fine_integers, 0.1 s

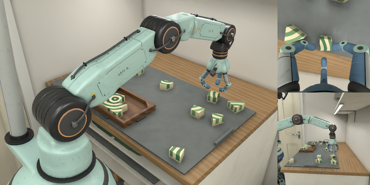R 685 -35 956, 1 0 -100, 19 98 0, 46, tips 0 -31 133, 27 16 133, -27 16 133. Base. Camera -275 -590 1592, 58 63 -52, 73 -69 -3
68454,-3495,95570,3030,31195,37,4588,0,-3101,13265,2658,1573,13290,-2653,1588,13299,0,0,0

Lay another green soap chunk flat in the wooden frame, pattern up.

68518,-3016,94670,3030,31194,20,5106,0,-3401,13565,3058,1773,13640,-3053,1788,13649,1,40,0
